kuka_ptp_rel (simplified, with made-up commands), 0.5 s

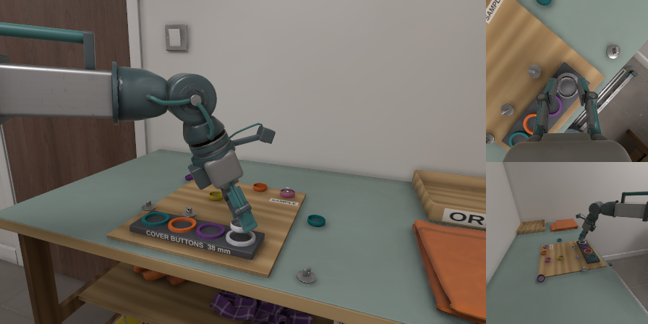R joints -41 87 77 106 0 -63 0, 604 483 68, 31 27 -91, 66 -75 0, 37. Torso joints 597. Camera 768 -1 320, -31 91 -28, 94 33 3

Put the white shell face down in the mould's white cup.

PTP_REL {A1 -0.04, A2 -1.22, A3 0.1, A4 -0.1, A5 -0.03, A6 1.28, A7 0.07}
GRIP(48.2)
